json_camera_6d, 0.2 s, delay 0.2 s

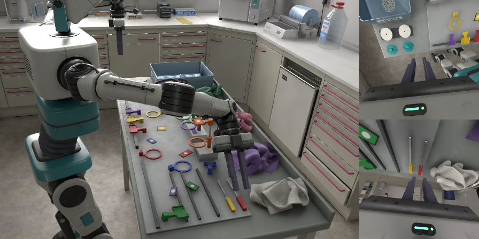R 195 212 1002, 15 96 -25, 97 -9 23, 25. L -297 -341 1577, -3 87 49, 24 48 -84, 24. Base. Camera 738, 3 -87 -49
{"right": {"position": [0.195, 0.212, 1.002], "rotation": [-0.201, 0.279, 0.939, 0.968, -0.092, 0.235], "gripper": 0.025}, "left": {"position": [-0.297, -0.341, 1.577], "rotation": [0.969, -0.093, 0.227, 0.244, 0.483, -0.841], "gripper": 0.024}, "base": [0.000, 0.000, 0.000]}

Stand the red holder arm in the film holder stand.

{"right": {"position": [0.194, 0.237, 1.016], "rotation": [-0.207, 0.279, 0.938, 0.965, -0.097, 0.242], "gripper": 0.025}, "left": {"position": [-0.297, -0.341, 1.577], "rotation": [0.969, -0.093, 0.227, 0.244, 0.484, -0.841], "gripper": 0.024}, "base": [0.000, 0.000, 0.000]}
